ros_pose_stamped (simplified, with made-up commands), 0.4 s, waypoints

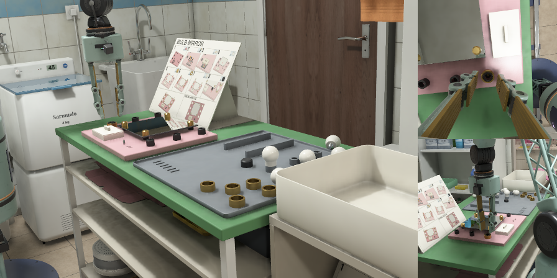R 430 -308 80, 0 0 -100, -97 26 0, 44. Base. Camera -164 -1891 430, 50 82 -27, 84 -53 -7
pose: {position: {x: 0.4305, y: -0.3083, z: 0.0803}, orientation: {x: -0.609, y: 0.793, z: -0.002, w: 0.001}}
gripper: {position: 0.0438}
base: {forward: 0.0000, left: 0.0000, turn_left: 0.000}

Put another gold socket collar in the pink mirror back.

pose: {position: {x: 0.4296, y: -0.3077, z: 0.1018}, orientation: {x: -0.609, y: 0.793, z: 0.000, w: 0.000}}
base: {forward: 0.0000, left: -0.0001, turn_left: 0.000}
